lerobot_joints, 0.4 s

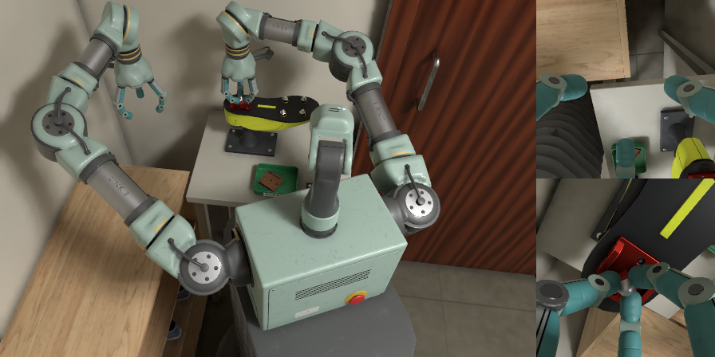R joints 111 5 -98 65 -106 115 41, 556 5 188, 0 0 -100, -94 35 0, 10, tips 0 -13 146, 15 3 146, -6 9 145. L joints 121 37 -104 77 -110 124 -4, 545 261 243, 0 -1 -100, 100 -1 0, 70, tips 0 43 146, 37 -21 147, -37 -21 147. Torso joints 246. Base. Camera -370 238 1069, 57 -20 -79, -31 -95 1
{"right_j1.pos": 111.1, "right_j2.pos": 5.2, "right_j3.pos": -98.0, "right_j4.pos": 64.9, "right_j5.pos": -106.5, "right_j6.pos": 114.7, "right_j7.pos": 41.3, "right_grip.pos": 7, "right_thumb_x.pos": 0.0, "right_thumb_y.pos": -12.8, "right_thumb_z.pos": 145.7, "right_index_x.pos": 14.6, "right_index_y.pos": 2.9, "right_index_z.pos": 146.1, "right_middle_x.pos": -6.3, "right_middle_y.pos": 8.7, "right_middle_z.pos": 144.7, "left_j1.pos": 120.8, "left_j2.pos": 36.7, "left_j3.pos": -104.2, "left_j4.pos": 77.2, "left_j5.pos": -110.2, "left_j6.pos": 123.8, "left_j7.pos": -4.2, "left_grip.pos": 49, "left_thumb_x.pos": 0.0, "left_thumb_y.pos": 42.9, "left_thumb_z.pos": 146.4, "left_index_x.pos": 37.3, "left_index_y.pos": -21.4, "left_index_z.pos": 146.7, "left_middle_x.pos": -36.8, "left_middle_y.pos": -21.2, "left_middle_z.pos": 146.7, "t1.pos": 245.6, "forward.pos": 0.0, "left.pos": 0.0, "turn_left.pos": 0.0}

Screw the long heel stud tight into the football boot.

{"right_j1.pos": 112.0, "right_j2.pos": 5.9, "right_j3.pos": -98.5, "right_j4.pos": 65.7, "right_j5.pos": -105.4, "right_j6.pos": 114.2, "right_j7.pos": 31.0, "right_grip.pos": 9, "right_thumb_x.pos": 0.0, "right_thumb_y.pos": -14.9, "right_thumb_z.pos": 146.0, "right_index_x.pos": 16.5, "right_index_y.pos": 4.0, "right_index_z.pos": 146.4, "right_middle_x.pos": -8.2, "right_middle_y.pos": 10.0, "right_middle_z.pos": 145.1, "left_j1.pos": 120.9, "left_j2.pos": 36.7, "left_j3.pos": -104.2, "left_j4.pos": 77.3, "left_j5.pos": -110.2, "left_j6.pos": 123.9, "left_j7.pos": -4.1, "left_grip.pos": 49, "left_thumb_x.pos": 0.0, "left_thumb_y.pos": 42.7, "left_thumb_z.pos": 146.4, "left_index_x.pos": 38.1, "left_index_y.pos": -22.1, "left_index_z.pos": 147.0, "left_middle_x.pos": -36.6, "left_middle_y.pos": -20.7, "left_middle_z.pos": 146.5, "t1.pos": 245.6, "forward.pos": -0.2, "left.pos": 0.0, "turn_left.pos": 0.0}
